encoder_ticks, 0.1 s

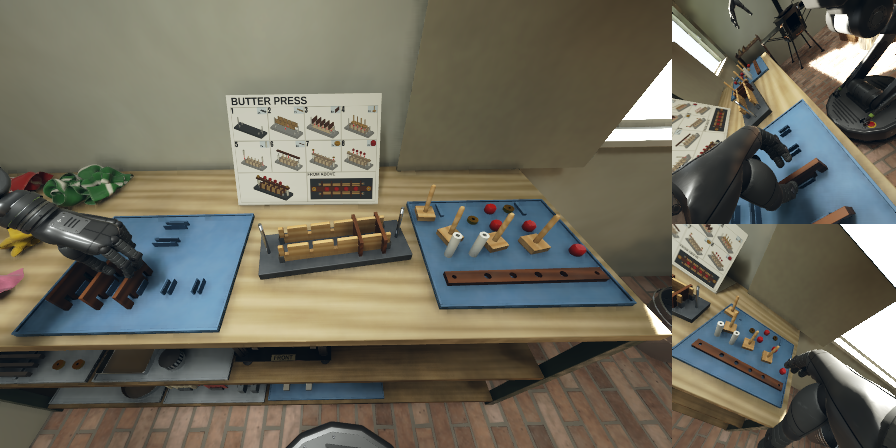R joints 4 82 48 119 88 -98 23, 369 -434 260, 0 0 -100, 100 0 0, 96, tips 15 -12 123, 21 106 124, 4 106 125, -13 107 122, -28 104 102. L joints 77 86 -68 85 126 -87 -86, 390 473 84, 0 0 -100, -12 99 0, 26, tips 15 -26 125, 24 -68 125, 6 -67 125, -10 -41 66, -22 -40 59. Torso joints 193. Base. Head 6 37. Camera 152 9 498, 70 8 -71, 10 -99 -1
2092,2978,2591,3405,3044,932,2314,96,15,-12,123,21,106,124,4,106,125,-13,107,122,-28,104,102,2929,3031,1269,3013,3477,1053,1073,26,15,-26,125,24,-68,125,6,-67,125,-10,-41,66,-22,-40,59,193,0,0,2048,2113,2471

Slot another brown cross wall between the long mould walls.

2092,2978,2591,3405,3044,932,2314,96,15,-12,123,21,106,124,4,106,125,-13,107,122,-28,104,102,2922,3032,1265,3015,3478,1064,1066,27,15,-26,125,24,-67,126,6,-68,125,-10,-41,66,-21,-40,59,193,0,0,2048,2113,2471
